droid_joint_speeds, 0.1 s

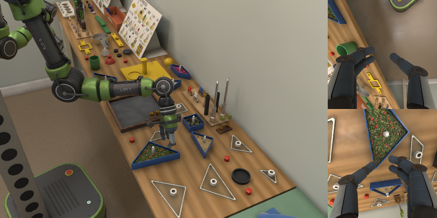R joints 37 6 89 -32 -83 -108, 403 -523 894, 4 9 -99, 31 95 10, 27, tips 0 -23 146, 12 21 147, -12 21 147. L joints 32 -15 118 -25 -109 -81, 314 377 937, 20 -18 -96, -72 64 -27, 32, tips 0 25 145, 12 -24 147, -12 -24 147. Torso joints 758. Base. Camera -157 -1233 1774, 47 62 -62, 80 -60 0

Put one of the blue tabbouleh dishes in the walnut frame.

[0.06, -0.34, 0.39, 0.40, 0.55, -1.22, 0.79, 0.000, 0.000, 0.000, 0.000, 0.000, 0.000, 0.000, 0.000, 0.000, 0.00, 0.00, 0.00, 0.00, 0.00, 0.00, 0.75, 0.000, 0.000, 0.000, 0.000, 0.000, 0.000, 0.000, 0.000, 0.000, 0.000, 0.000, 0.000, 0.00]
